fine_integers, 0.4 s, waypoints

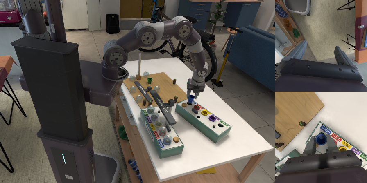R 297 -608 126, 24 1 -97, 6 -100 0, 38. L 337 462 295, 0 0 -100, 0 100 0, 94. Base. Camera -691 -436 803, 80 14 -58, 22 -97 6
29682,-60777,12592,-31128,-926,-3739,3757,33723,46191,29533,2,-31392,-2,9400,0,0,0

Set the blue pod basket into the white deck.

29728,-60772,8794,-31089,-923,-3853,3627,33721,46196,29530,2,-31402,8,9400,-3,1,1
